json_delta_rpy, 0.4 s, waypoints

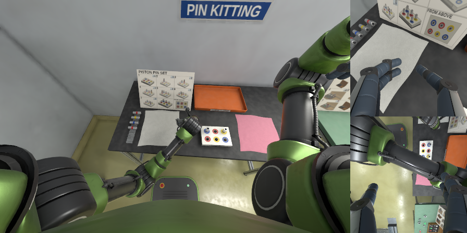R 235 -344 1501, 0 0 -100, 100 0 0, 126, tips 0 -75 146, 12 74 147, -12 74 147. L 513 -46 967, 50 44 -74, 44 -87 -22, 30, tips 0 24 145, 12 -23 147, -12 -23 147. Base. Head 0 57. Camera 103 -2 1655, 54 0 -84, 0 -100 0

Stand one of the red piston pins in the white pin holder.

{"right": {"position": {"x": 0.1, "y": -0.1, "z": 0.0}, "rotation": {"roll": -0.1, "pitch": 0.0, "yaw": 0.0}}, "left": {"position": {"x": -2.4, "y": 144.2, "z": -5.1}, "rotation": {"roll": -11.1, "pitch": 21.1, "yaw": 19.0}, "index": {"index_x": 0.0, "index_y": -0.1, "index_z": -0.1}, "middle": {"middle_x": 0.0, "middle_y": -0.5, "middle_z": 0.1}}}
